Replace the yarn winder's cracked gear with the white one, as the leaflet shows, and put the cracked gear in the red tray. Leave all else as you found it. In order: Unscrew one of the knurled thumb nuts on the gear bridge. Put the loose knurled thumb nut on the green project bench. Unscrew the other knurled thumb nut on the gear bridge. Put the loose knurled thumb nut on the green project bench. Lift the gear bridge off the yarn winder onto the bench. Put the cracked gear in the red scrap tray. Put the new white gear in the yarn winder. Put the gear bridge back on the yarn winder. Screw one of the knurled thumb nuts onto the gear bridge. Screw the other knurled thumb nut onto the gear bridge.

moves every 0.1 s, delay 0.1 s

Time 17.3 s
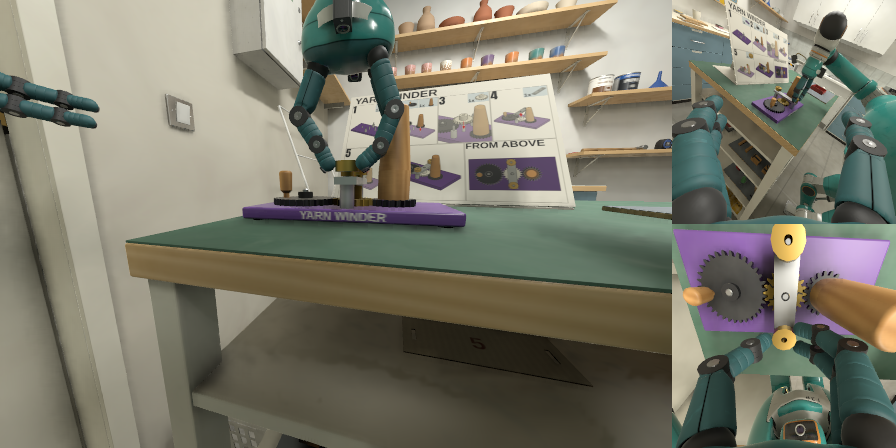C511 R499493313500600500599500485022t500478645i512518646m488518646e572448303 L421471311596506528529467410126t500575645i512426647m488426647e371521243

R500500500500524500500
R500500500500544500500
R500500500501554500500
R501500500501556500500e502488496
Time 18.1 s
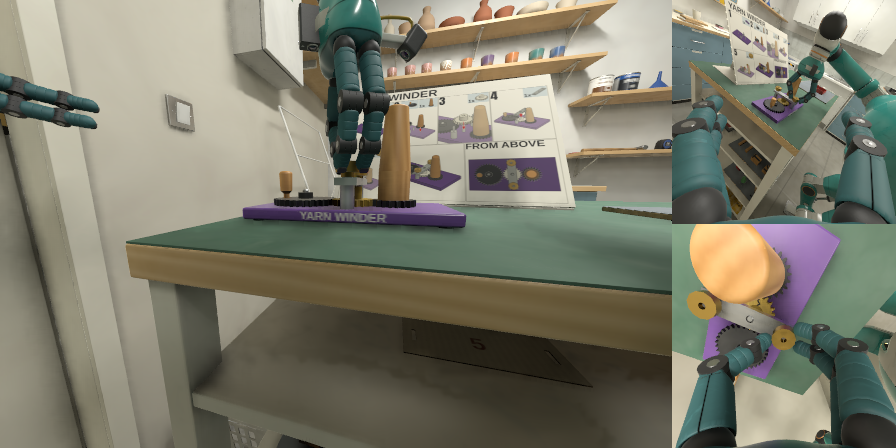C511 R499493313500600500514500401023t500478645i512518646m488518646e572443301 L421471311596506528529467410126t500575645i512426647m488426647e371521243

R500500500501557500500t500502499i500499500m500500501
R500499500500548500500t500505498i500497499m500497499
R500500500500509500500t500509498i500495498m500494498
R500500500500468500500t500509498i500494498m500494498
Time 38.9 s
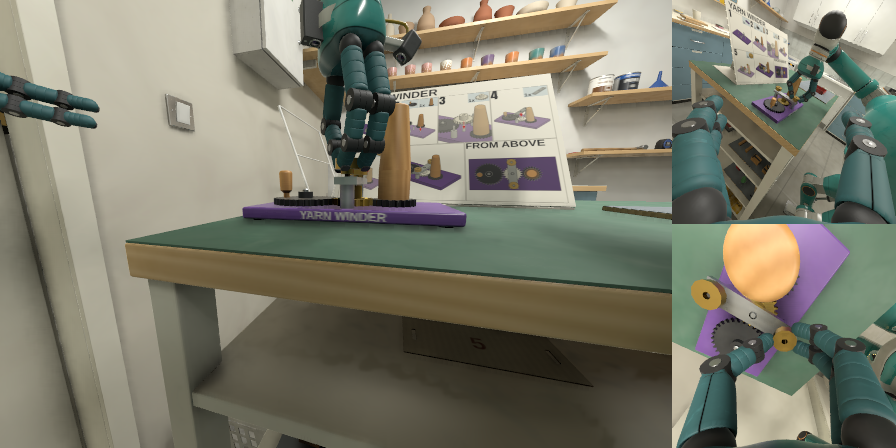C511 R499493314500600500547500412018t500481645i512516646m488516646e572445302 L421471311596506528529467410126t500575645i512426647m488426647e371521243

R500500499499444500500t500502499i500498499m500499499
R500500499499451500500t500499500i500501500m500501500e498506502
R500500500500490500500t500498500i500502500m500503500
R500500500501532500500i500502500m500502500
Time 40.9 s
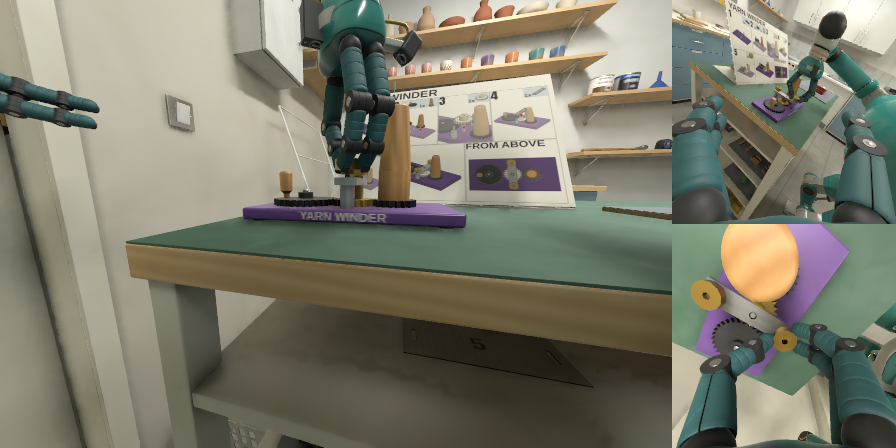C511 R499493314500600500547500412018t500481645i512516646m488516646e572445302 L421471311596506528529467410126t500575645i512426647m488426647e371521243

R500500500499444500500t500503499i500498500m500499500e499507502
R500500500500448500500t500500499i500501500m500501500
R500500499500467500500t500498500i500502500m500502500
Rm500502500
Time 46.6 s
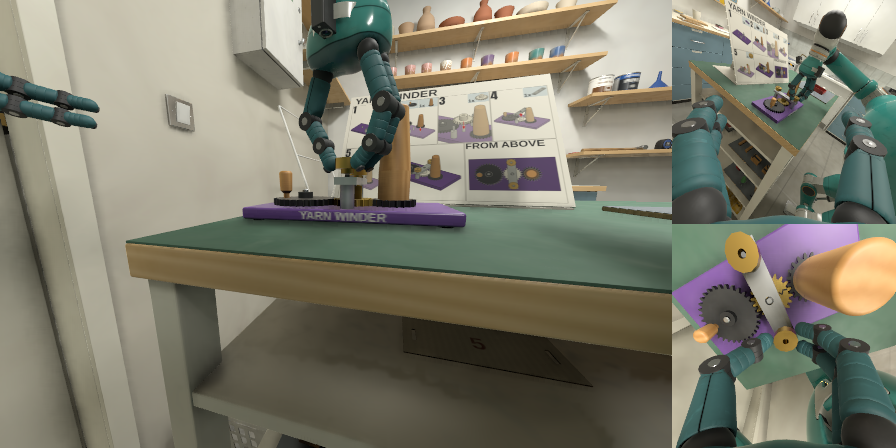C511 R499493314500600500568500427025t500479645i512520646m488521646e572447303 L421471311596506528529467410126t500575645i512426647m488426647e371521243

R501500501501557500500t500499500e500487496
R501500500500557500500
R501500500500557500500
R501500500501556500500t500504500i500496500m500496500
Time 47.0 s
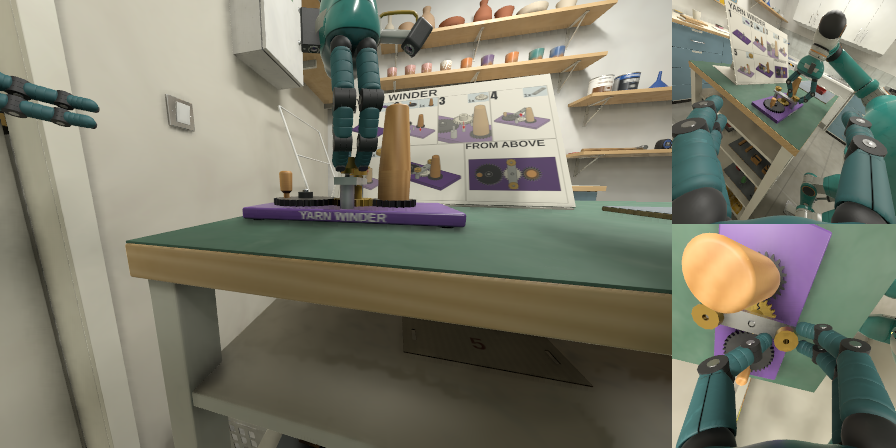C511 R500493314500600500491500400026t500478645i512521646m488521646e572442301 L421471311596506528529467410126t500575645i512426647m488426647e371521243

R501500500501556500500
R501500499500542500500t500504500i500496500m500496500
R501500500500519500500t500501500i500499500m500499500
Rt500504498i500498499m500496498
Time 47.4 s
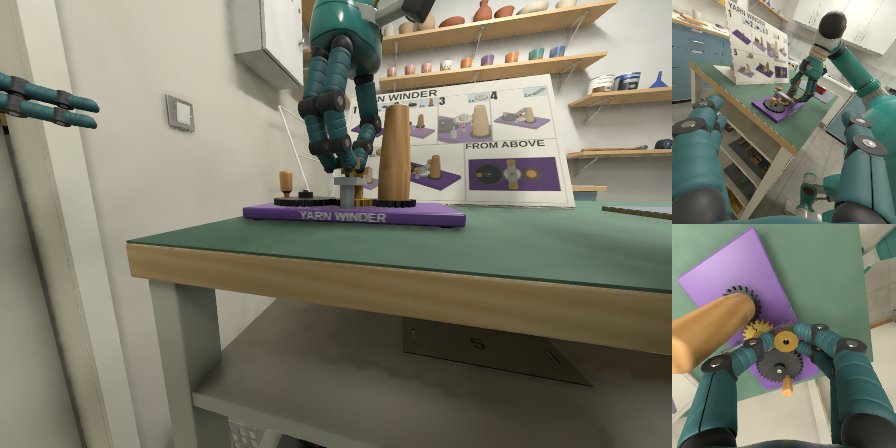C511 R500493314500600500438500422020t500481645i512518646m488520647e573439300 L421471311596506528529467410126t500575645i512426647m488426647e371521243

Rt500508497i500495498m500493497
Rt500506498i500496499m500493498
R499500501500485500500i500495498m500493498
R499499501500463500500e498504502
R499499501499449500500
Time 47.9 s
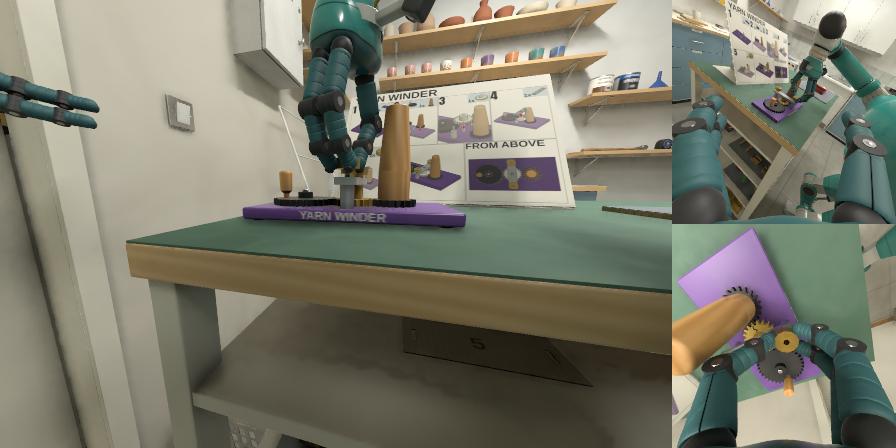C511 R500493314500600500444500417019t500482645i512518646m488519646e573440300 L421471311596506528529467410126t500575645i512426647m488426647e371521243

R498500500499445500500t500507498m500493498
R498500500499444500500i500495499m500492498
R499500500500443500500t500509497i500494499m500491498
R499500499500443500500m500491497
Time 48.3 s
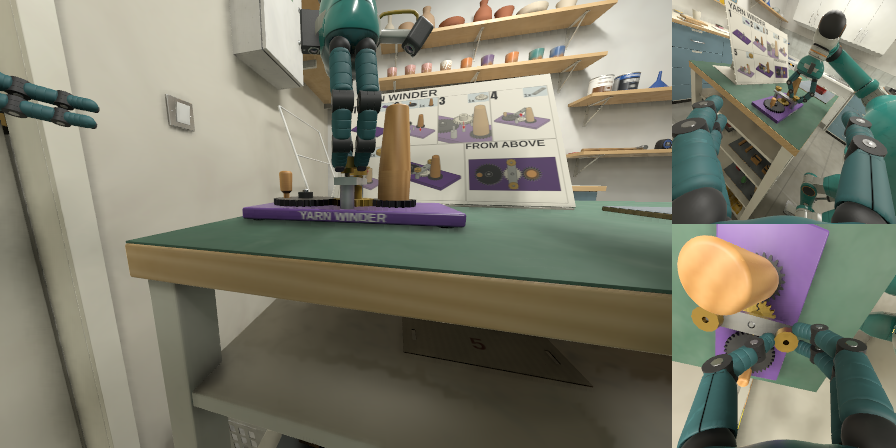C511 R499493314500600500519500402018t500482645i512517646m488519646e572444302 L421471311596506528529467410126t500575645i512426647m488426647e371521243

R499500499500444500500i500494498e499506502
R499500499499443500500
R499500498499444500500
R500500499499458500500
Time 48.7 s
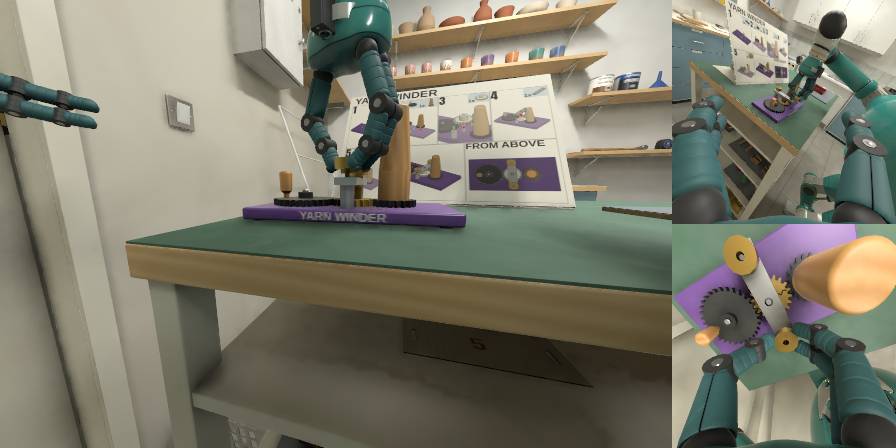C511 R499493314500600500586500449018t500482645i512516646m488518646e571448303 L421471311596506528529467410126t500575645i512426647m488426647e371521243

R500500499500481500500
hold
hold
hold
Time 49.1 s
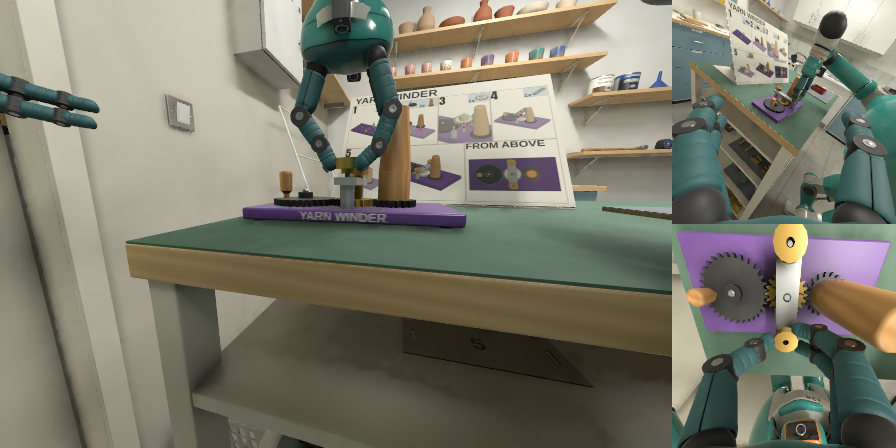C511 R499493314500600500599500484018t500482645i512516646m488518646e571450304 L421471311596506528529467410126t500575645i512426647m488426647e371521243

R500498499
R500496499
hold
hold
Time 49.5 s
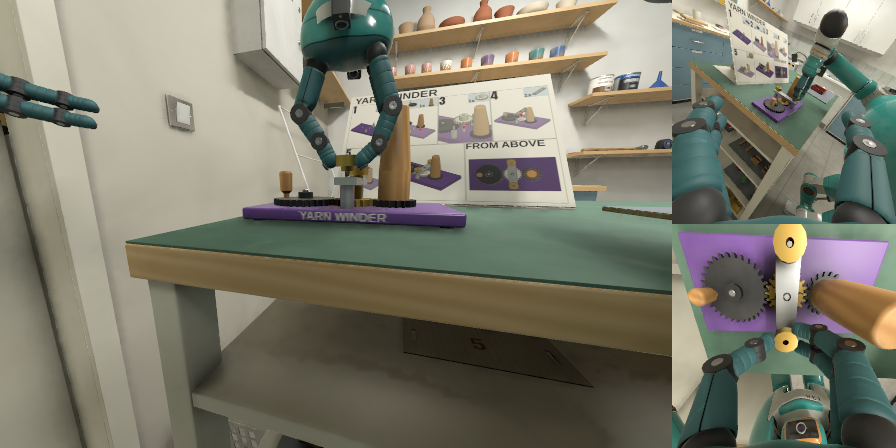C511 R499492314500600500599500484018t500482645i512516646m488518646e571449303 L421471311596506528529467410126t500575645i512426647m488426647e371521243

R500499500
R500494500e499492498
R500488500e499485496
R500482501e499482495
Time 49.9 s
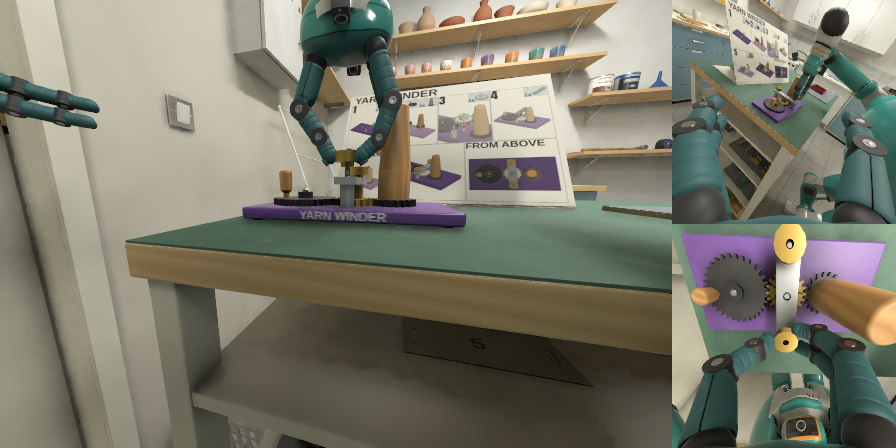C511 R499489314500600500599500484018t500482645i512516646m488518646e571446303 L421471311596506528529467410126t500575645i512426647m488426647e371521243

R500480506e497482495
R499483520500501500500e493490498
R498490534500502500500
R497501543500503500500
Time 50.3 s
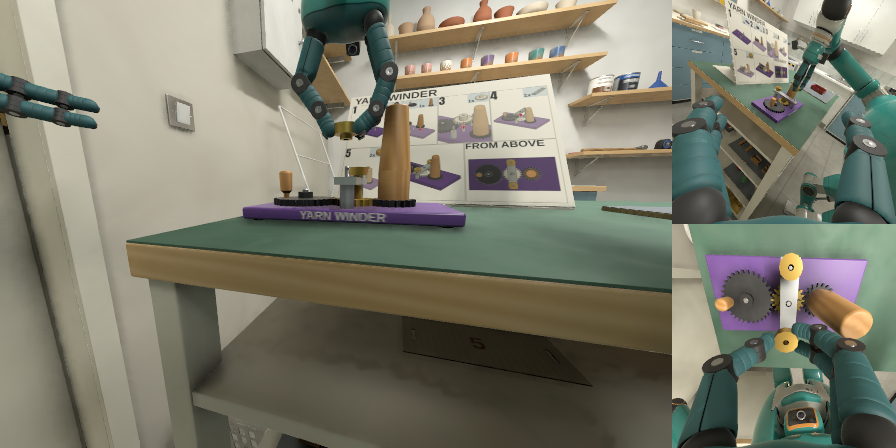C511 R499483319500600500599500483018t500482645i512516646m488518646e570441302 L421471311596506528529467410126t500575645i512426647m488426647e371521243

R496510548500503499500
R496516548500503499500
R496518547501503500500
R497525541501503500500
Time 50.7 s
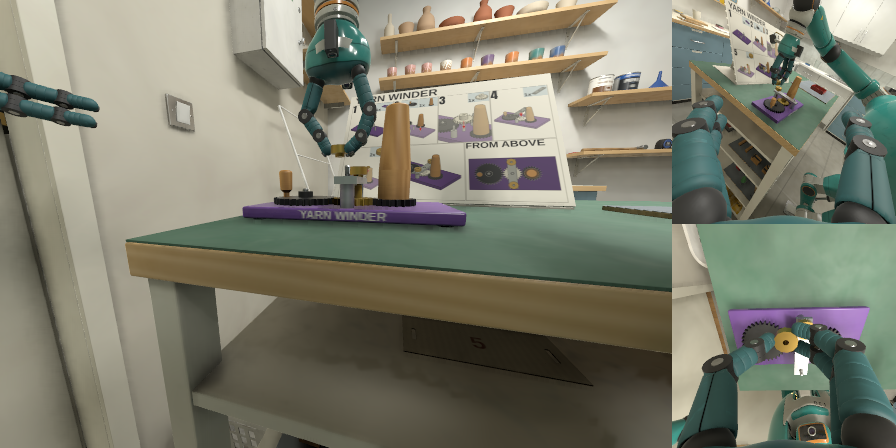C511 R497488342500600499598500478018t500482645i512516646m488518646e559446305 L421471311596506528529467410126t500575645i512426647m488426647e371521243

R498532533501502500500
R498534520
R499530509
R500523503
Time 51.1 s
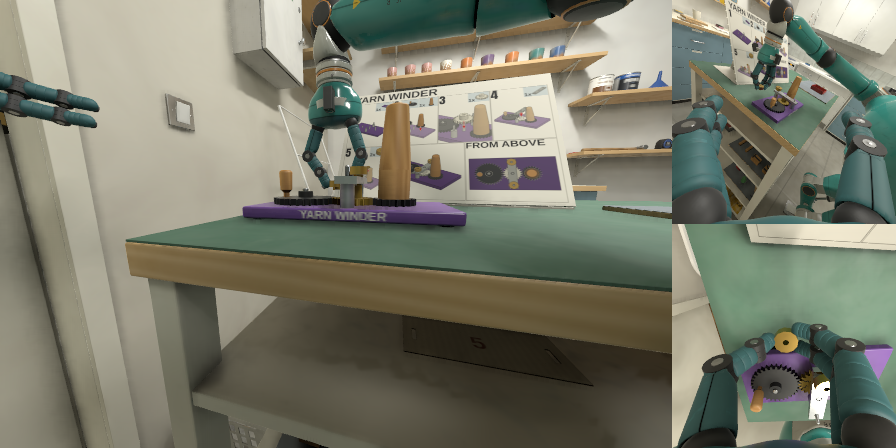C511 R497500351500600499597499476018t500482645i512516646m488518646e554452306 L421471311596507528529467410126t500575645i512426647m488426647e371521243

R500515501
R500509500
R500505499
hold
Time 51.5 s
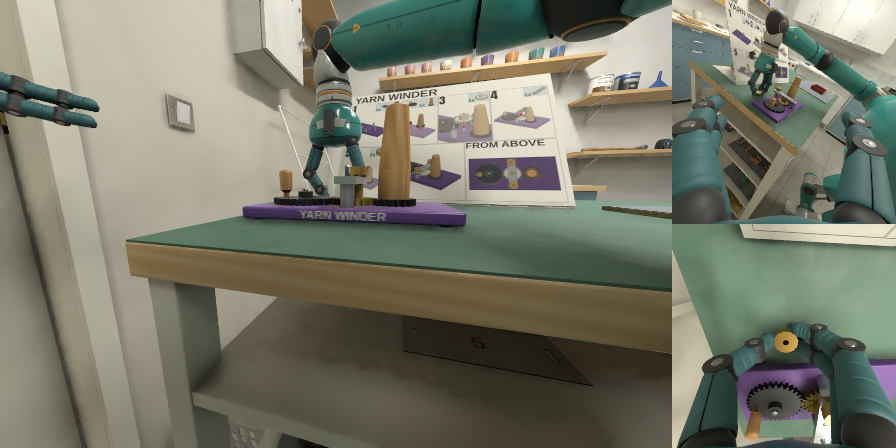C511 R497506352500600500597500476018t500482645i512516646m488518646e555456307 L421471311596506528529467410126t500575645i512426647m488426647e371521243

R500500500
hold
hold
Rt500505498i500498499m500496499
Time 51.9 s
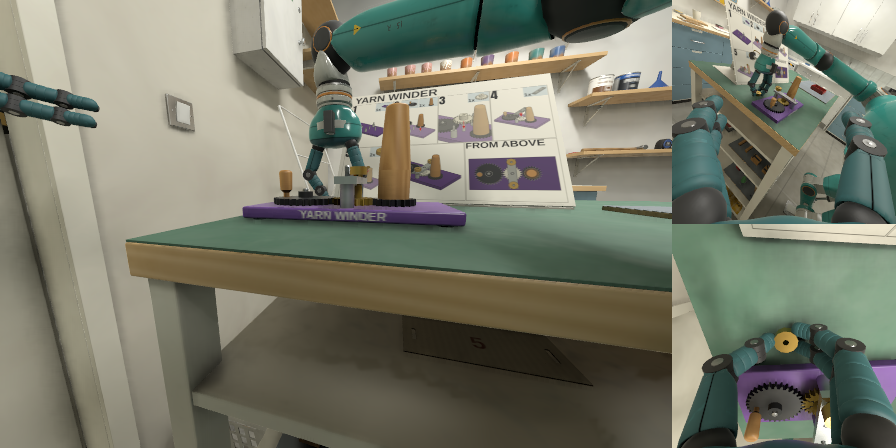C511 R497506352500600500597500476018t500482645i512516646m488518646e555456307 L421471311596506528529467410126t500575645i512426647m488426647e371521243

R500500500500501500500t500499500i500499500m500499500
Rt500498500i500501500m500501500
R500499500500500500500t500497500i500503500m500503500
R500491500t500497500i500504500m500504500
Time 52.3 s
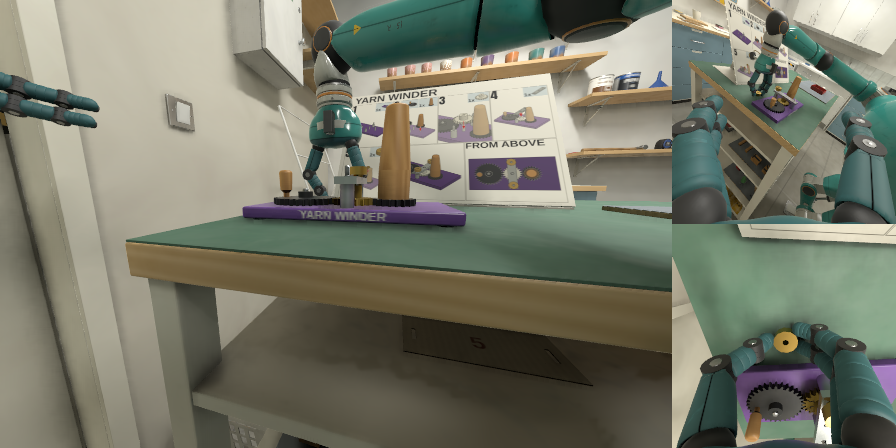C511 R497506352500600500597500476022t500480645i512518646m488520647e555456307 L421471311596506528529467410126t500575645i512426647m488426647e371521243

R501480498
R503469492500501500500t500498500
R507462485500502500500t500498500i500502500
R510459479500503500500
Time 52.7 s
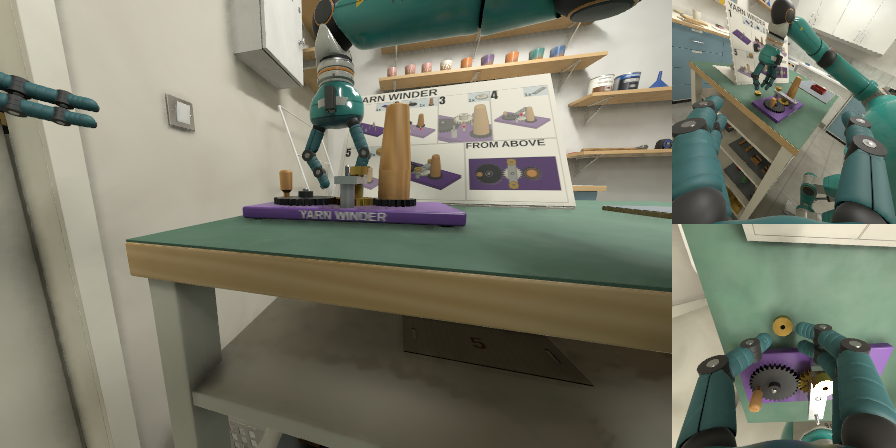C511 R498496350500600500597500475027t500477645i512521646m488523647e556452306 L421471311596506528529467410126t500575645i512426647m488426647e371521243

R512459476500504500500e518475492
R512459474500504500500i500501500e518467488
R512463475499504500500e517470487
R509484480499503500500
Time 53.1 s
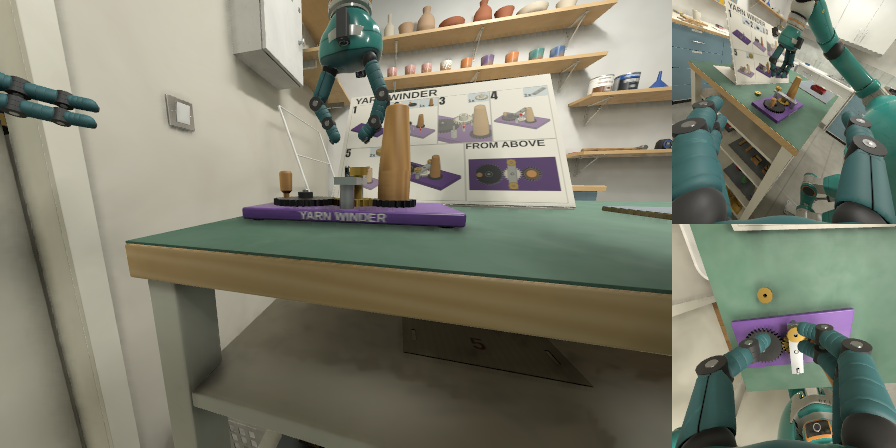C511 R502479339500600501595500470029t500476645i512522646m488523647e563441302 L421471311596506528528467410126t500575645i512426647m488426647e371521243

R506506487
R503518495
R501518499
R499513500
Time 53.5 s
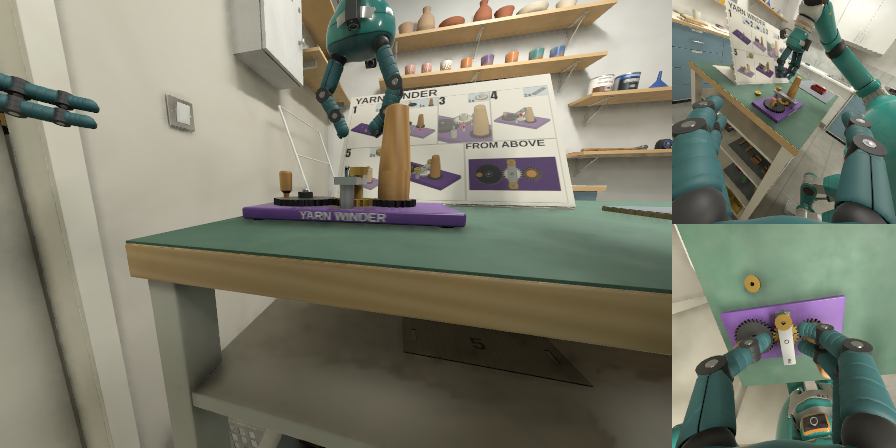C511 R505481334500600500595500468029t500476645i512523646m488523647e569438301 L421471311596506528529467410126t500575645i512426647m488426647e371521243

R499506500
R500502500
hold
hold
hold
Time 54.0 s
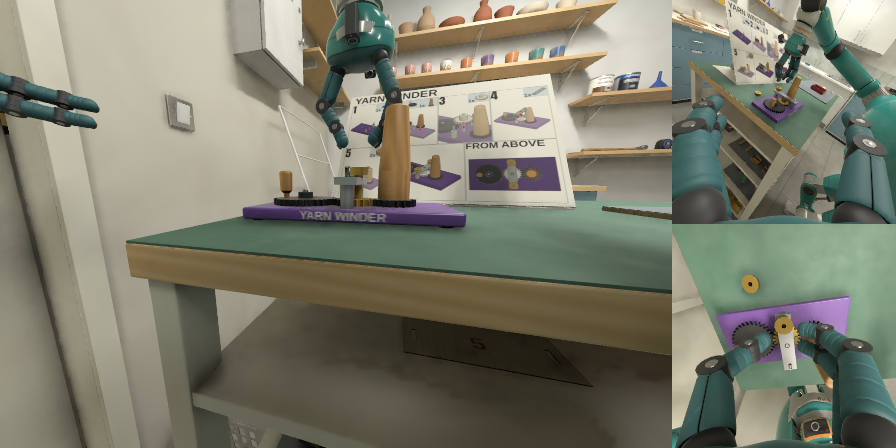C511 R504483334500600500595500468029t500476645i512523646m488523647e569440301 L421471311596506528529467410126t500575645i512426647m488426647e371521243

R500508500t500502500i500499500m500498500
R500517500t500505499i500496500m500495499
R500518501t500502500i500499500m500498500
R500515501t500499500m500501500
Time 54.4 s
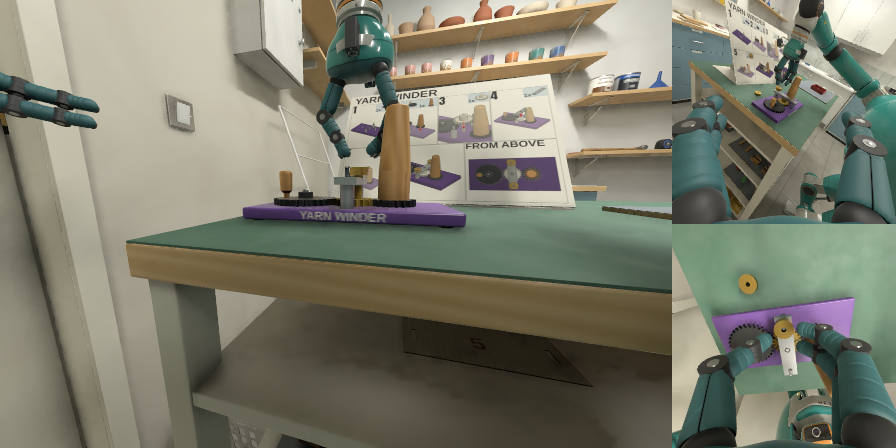C511 R504488334500600500595500468024t500479645i512521646m488520646e570442302 L421471311596506528529467410126t500575645i512426647m488426647e371521243

R500512500
R500510500
R501506500
hold
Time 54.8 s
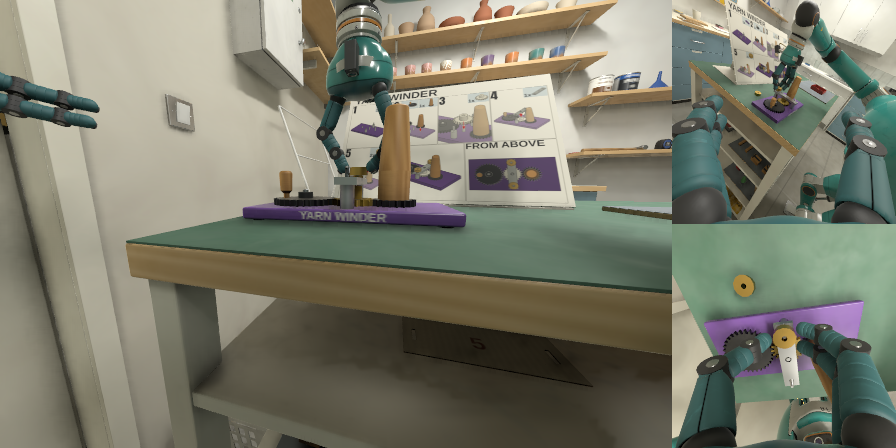C511 R504493334500600500595500468027t500477645i512521646m488522647e571445302 L421471311596506528529467410126t500575645i512426647m488426647e371521243

R500500500
hold
Rt500503500i500497500m500496500
R500500500t500504500i500496500m500495500
R500500500500501500500i500496500m500495500
Rt500499500i500496500m500496500
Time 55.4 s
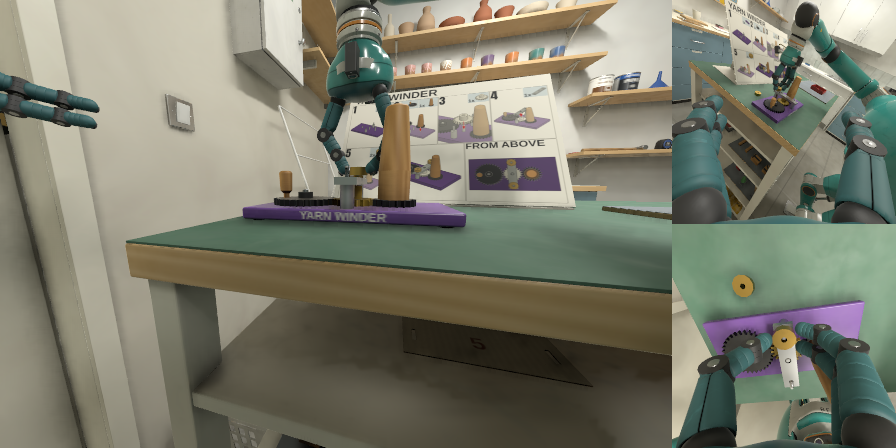C511 R505493334500600500595500468023t500479645i512519646m488519647e571445302 L421471311596506528529467410126t500575645i512426647m488426647e371521243

R500500500500496500500t500503499i500498499m500498499
R500500500500476500500t500509497i500496498m500495498
R500500500500456500500t500513495i500493497m500492497
R500500500500446500500t500512496m500493497
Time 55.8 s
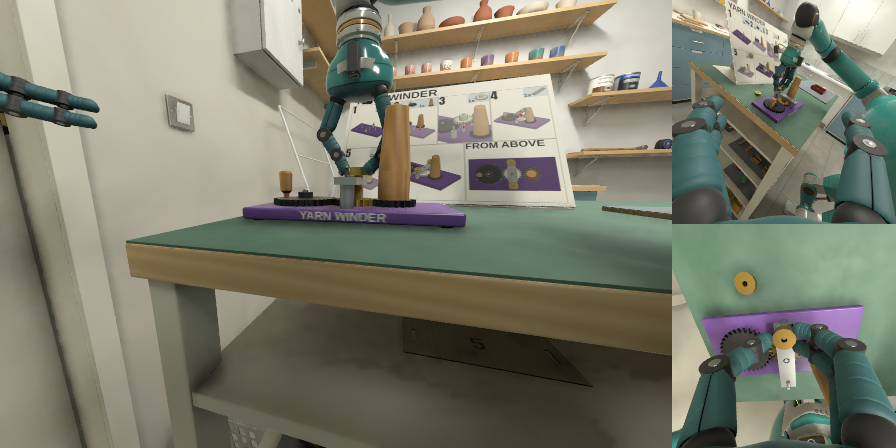C511 R504493334500600500599500490019t500480645i512517646m488516646e571446303 L421471311596506528529467410126t500575645i512426647m488426647e371521243

R501500500499444500500i500493498m500492497
R501500500499444500500t500513496i500492498m500491497e499502501
R500500500500443500500t500515494i500491497m500490496
R500500500500443500500t500516494i500490497m500489496
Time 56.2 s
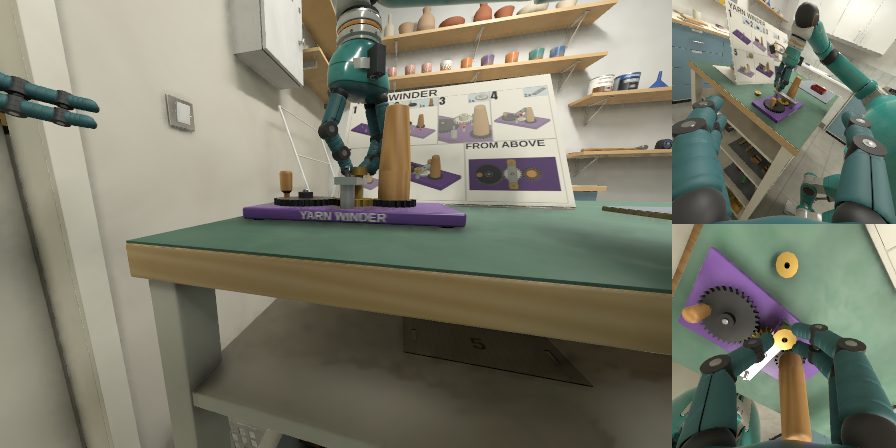C511 R504493334500600500581500558018t500481645i512516646m488516646e571448303 L421471311596506528529467410126t500575645i512426647m488426647e371521243

R500500501499443500500t500512495i500492497m500491497
R500500501499443500500t500504499i500497499m500497499
R500500501500451500500t500499500i500501500m500501500
R500500500500490500500t500498500i500503500m500502500
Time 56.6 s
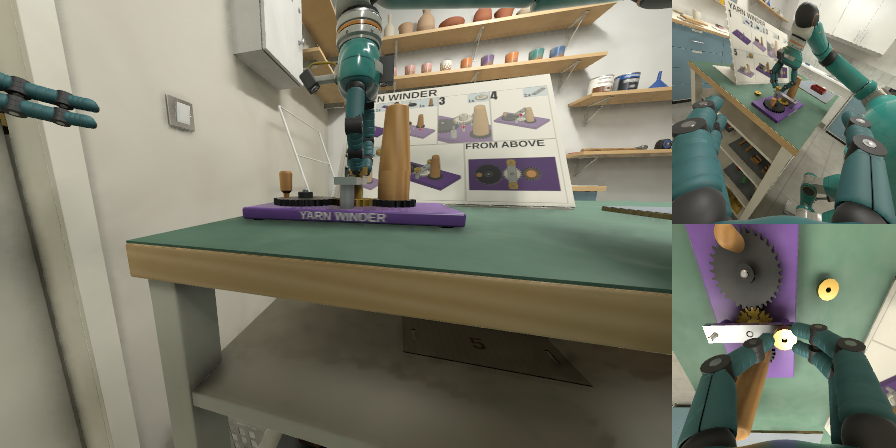C511 R505493334500600500511500599018t500481645i512516646m488516646e570451304 L421471311596506528529467410126t500575645i512426647m488426647e371521243

R500500500500532500500m500503500
R500500500501552500500
R500500500501556500500m500501500e501493498
R500500500500557500500
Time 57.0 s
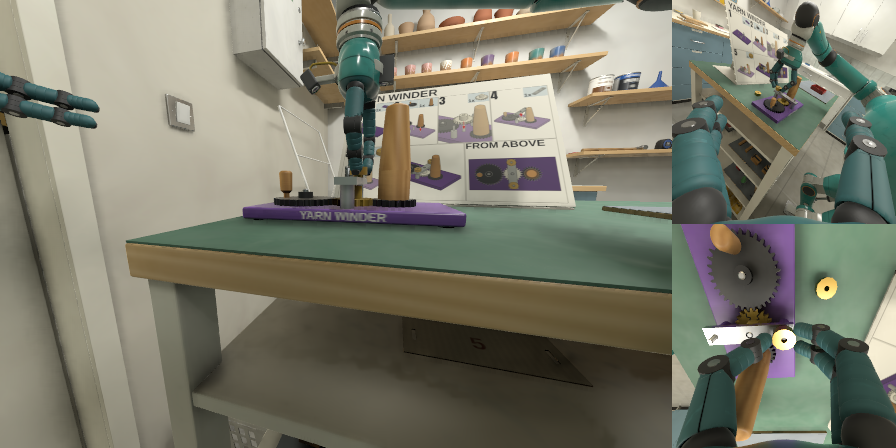C511 R505493334500600500534500594023t500478645i512519646m488519646e571450304 L421471311596506528529467410126t500575645i512426647m488426647e371521243

R500500500500557500500
R500500500501556500500
R500500500501557500500t500503500i500498501m500497500e502491497
R500500500501557500500t500504500i500497501
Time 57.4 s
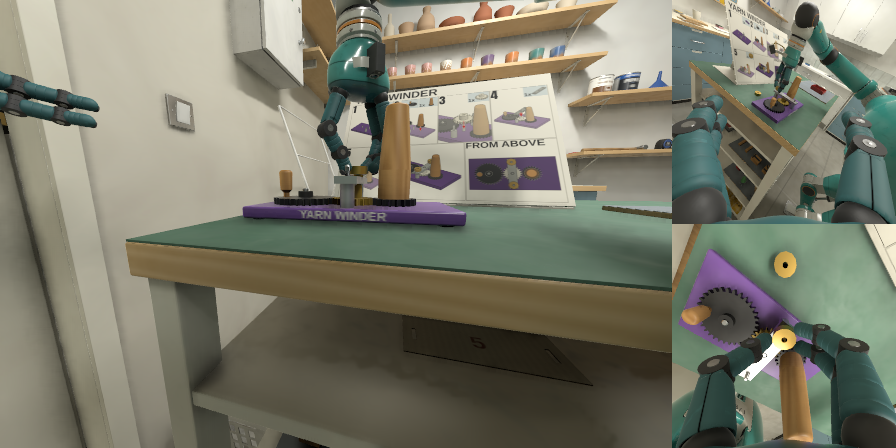C511 R505493334500600500596500528023t500478645i512519646m488519646e571447303 L421471311596506528529467410126t500575645i512426647m488426647e371521243

R500500500500549500500t500499501i500497501m500496501
R500500500500510500500t500503499i500499499m500499500
R500499501500468500500t500510496i500495497m500495498
R500500500500448500500t500517493i500490495m500490495
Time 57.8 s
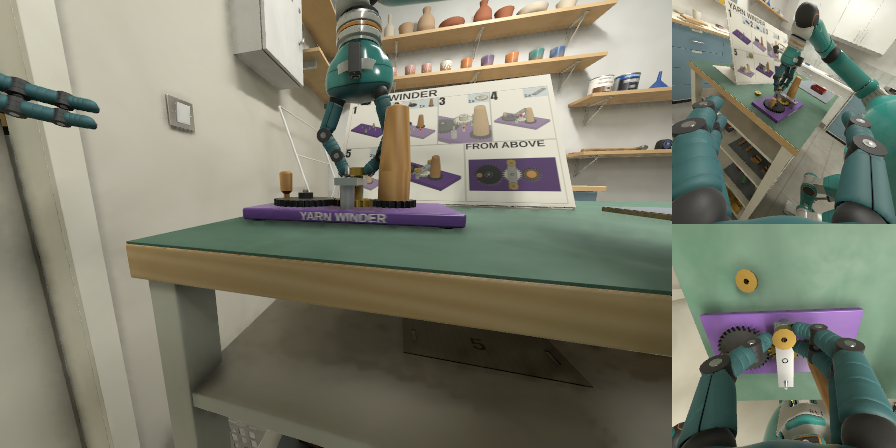C511 R504493334500600500600500490020t500479646i512517646m488517647e571446303 L421471311596506528529467410126t500575645i512426647m488426647e371521243

R500500500499444500500t500514495i500491497m500492497
R500500500499444500500t500514494i500491497m500491496
R500500500499444500500t500515494i500490497m500490496e499503501
R501499500500443500500t500516494i500489497m500489496
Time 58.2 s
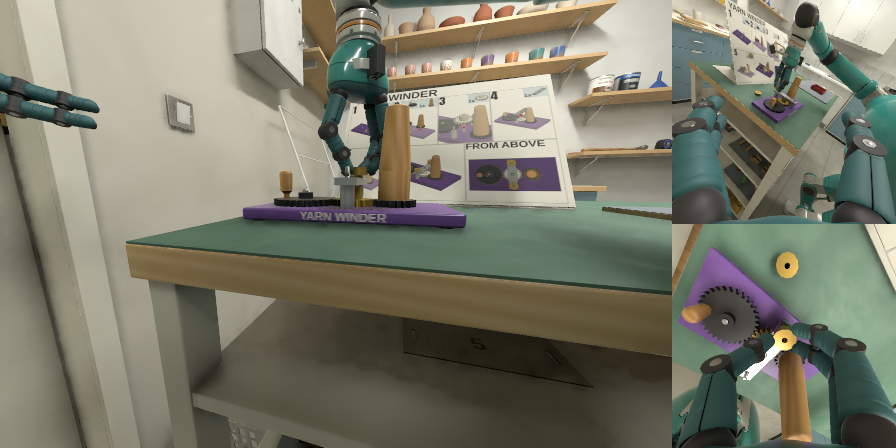C511 R504493334500600500581500558017t500481645i512516645m488516646e571449304 L421471311596506528529467410126t500575645i512426647m488426647e371521243

R500499500500443500500t500512496i500492498m500492498
R500500501499443500500t500504499i500497499m500497499
R500500501499452500500t500499500i500501500m500501500
R500500500500491500500t500498500i500502500m500502500
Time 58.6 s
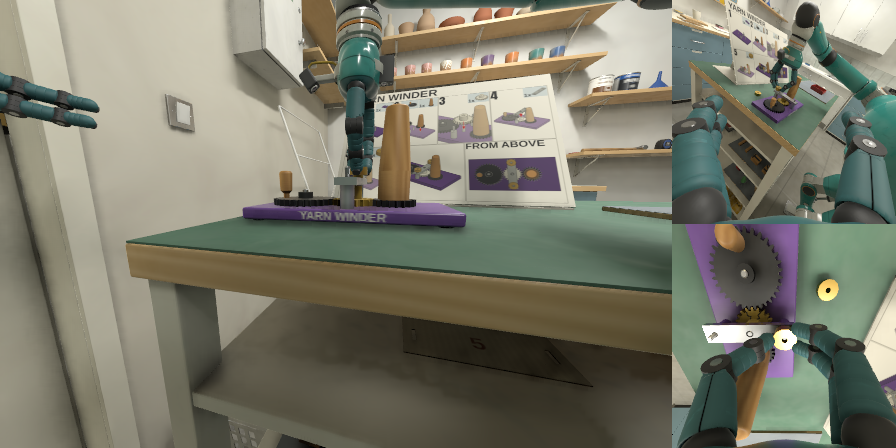C511 R504493334500600500510500600018t500481645i512516646m488516646e570451304 L421471311596506528529467410126t500575645i512426647m488426647e371521243

R500500500500532500500i500502500
R500500500500552500500
R500500500501556500500t500500499e500491498
R500500500501557500500
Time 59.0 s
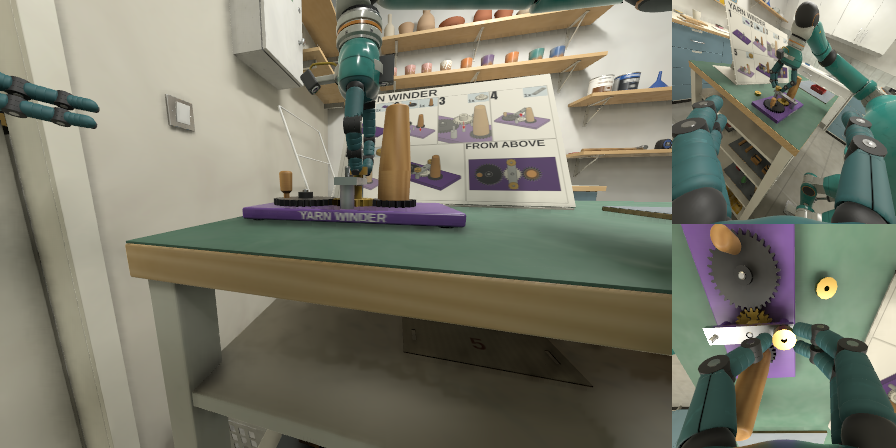C511 R504493334500600500544500590022t500478645i512518646m488518646e571449304 L421471311596506528529467410126t500575645i512426647m488426647e371521243

R500500500501557500500
R500500500500556500500t500501500
R500500500500556500500t500502501i500497501m500497501
R500500500501556500500t500503501
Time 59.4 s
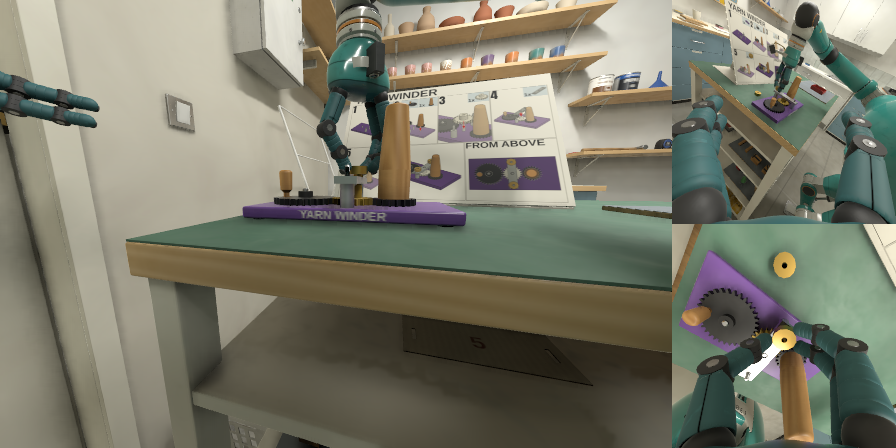C511 R505493334500600500596500528022t500479645i512518646m488518646e571447303 L421471311596506528529467410126t500575645i512426647m488426647e371521243

R500500500501549500500t500502500i500499500m500499500e502492497
R500500500500510500500t500508496i500495497m500494497
R500500500500468500500t500514494i500491496m500489495
R500500500499448500500t500515494i500489496
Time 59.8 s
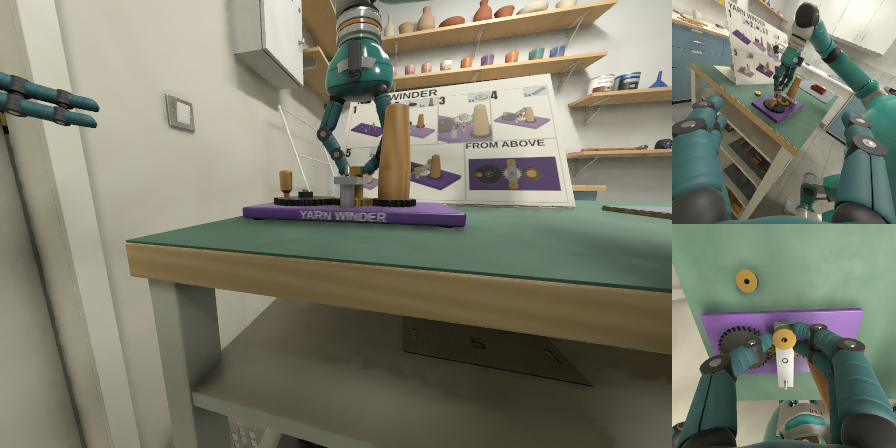C511 R504493334500600500600500490018t500481645i512516646m488516646e571446303 L421471311596506528529467410126t500575645i512426647m488426647e371521243

R500499500499444500500t500515494i500488496m500488496
R500499500500443500500
R500499500500443500500t500515494
R500499500499444500500e499503501
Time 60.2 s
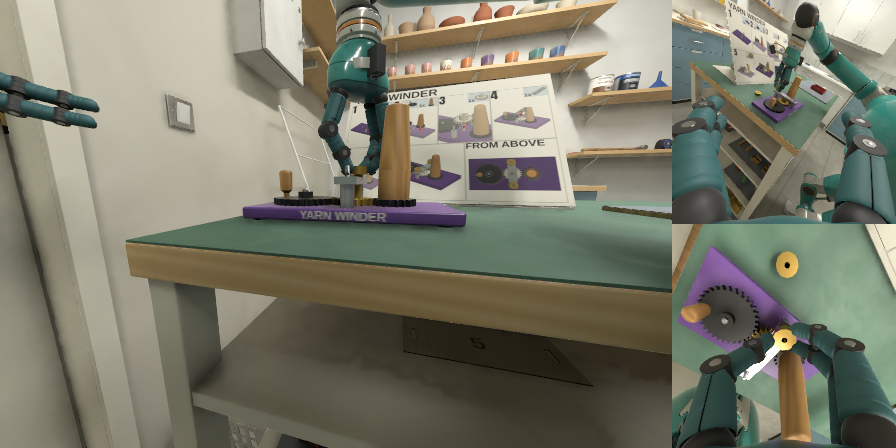C511 R505493334500600500581500559017t500481644i512515646m488515646e571449304 L421471311596506528529467410126t500575645i512426647m488426647e371521243

R500499501499444500500t500512496i500492497m500491497
R500499500500443500500t500504499i500497499m500497499
R500500500500447500500t500499500i500501500m500501500
R500500500499466500500t500498500i500502500m500502500
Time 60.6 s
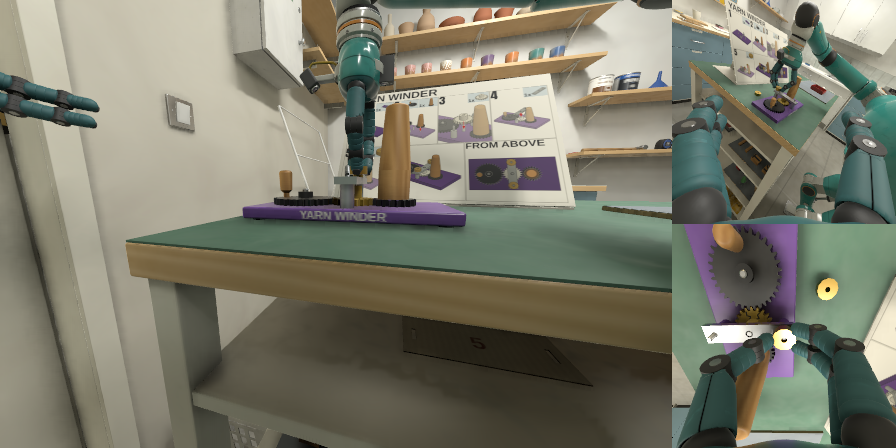C511 R505493334500600500511500599018t500480645i512516646m488515646e571451304 L421471311596506528529467410126t500575645i512426647m488426647e371521243

Ri500502500m500502500
R500500500500498500500
hold
R500500500500504500500
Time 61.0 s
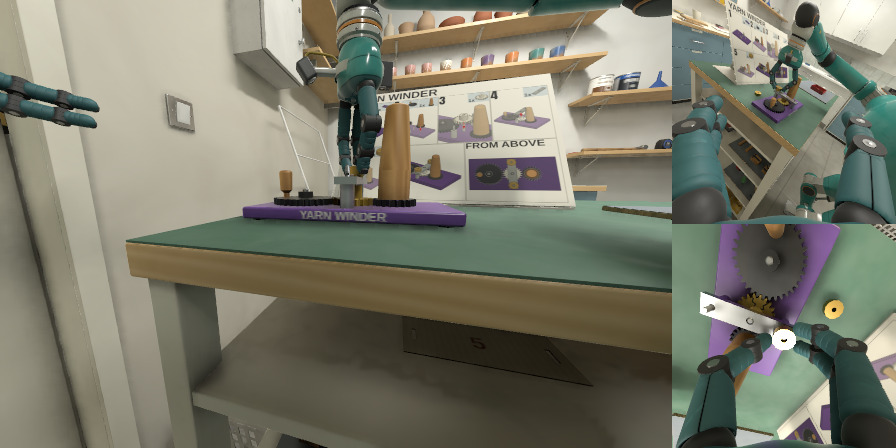C511 R505493334500600500481500598022t500478645i512518646m488518646e570452304 L421471311596506528529467410126t500575645i512426647m488426647e371521243

R500500500500524500500
R500500500500544500500
R500500500501554500500e501492498
R500500500501556500500
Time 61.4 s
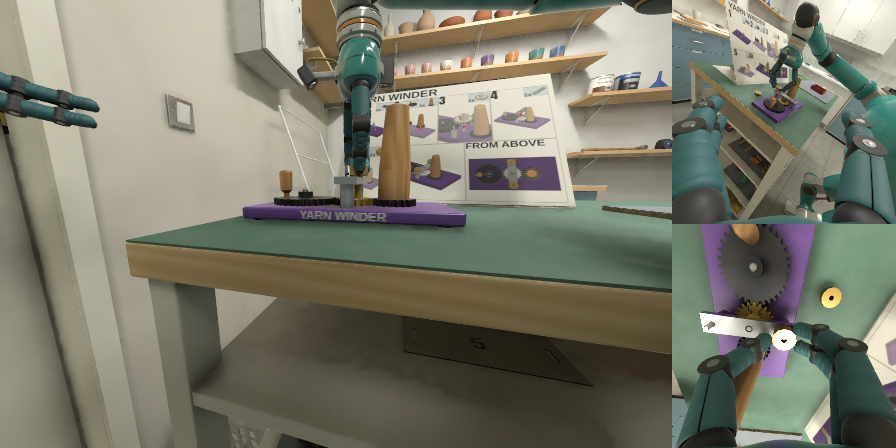C511 R505493334500600500524500597023t500478645i512518646m488518646e571450304 L421471311596506528529467410126t500575645i512426647m488426647e371521243

R500500500501556500500
R500500500500556500500
R500500500500556500500
R500500500501556500500t500503500i500497500m500497500e502492497
